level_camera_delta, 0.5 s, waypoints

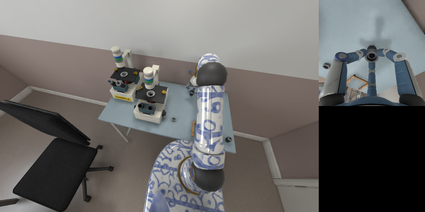R 261 623 568, -2 100 1, 100 2 -8, 26, tips 0 -21 146, 18 10 146, -19 11 145. Base. Camera 717, 0 83 56, 100 0 0

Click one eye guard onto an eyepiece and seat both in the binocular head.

R500475500499499499484t500524487i470483479m529483480 B500500500
